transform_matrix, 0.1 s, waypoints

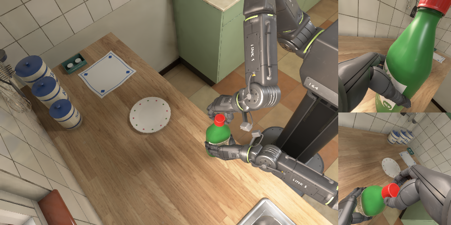R 467 -185 261, 0 0 -100, 37 -93 0, 32, tips 15 18 104, 17 63 106, 3 63 105, -10 56 102, -23 57 92. L 468 -182 109, -28 -80 -53, -94 34 -1, 81, tips 12 8 104, 17 -89 103, 3 -87 106, -11 -86 103, -23 -86 87. Camera 779 56 964, -25 -46 -85, -76 64 -12
right matrix: 0.928 0.373 -0.002 0.467 0.373 -0.928 0.002 -0.185 -0.001 -0.003 -1.000 0.261; gripper: 0.032; thumb: 0.015 0.018 0.104; index: 0.017 0.063 0.106; middle: 0.003 0.063 0.105; ring: -0.010 0.056 0.102; little: -0.023 0.057 0.092
left matrix: -0.190 -0.940 -0.283 0.468 -0.491 0.341 -0.802 -0.182 0.850 -0.013 -0.526 0.109; gripper: 0.081; thumb: 0.012 0.008 0.104; index: 0.017 -0.089 0.103; middle: 0.003 -0.087 0.106; ring: -0.011 -0.086 0.103; little: -0.023 -0.086 0.087

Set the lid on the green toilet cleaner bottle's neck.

right matrix: 0.575 0.818 -0.004 0.464 0.818 -0.575 0.001 -0.185 -0.002 -0.004 -1.000 0.261; gripper: 0.040; thumb: 0.014 0.012 0.104; index: 0.017 0.068 0.106; middle: 0.003 0.068 0.105; ring: -0.010 0.063 0.102; little: -0.023 0.064 0.092
left matrix: -0.177 -0.942 -0.287 0.468 -0.497 0.337 -0.800 -0.181 0.849 0.001 -0.528 0.109; gripper: 0.069; thumb: 0.013 -0.023 0.107; index: 0.017 -0.077 0.107; middle: 0.003 -0.075 0.107; ring: -0.011 -0.077 0.105
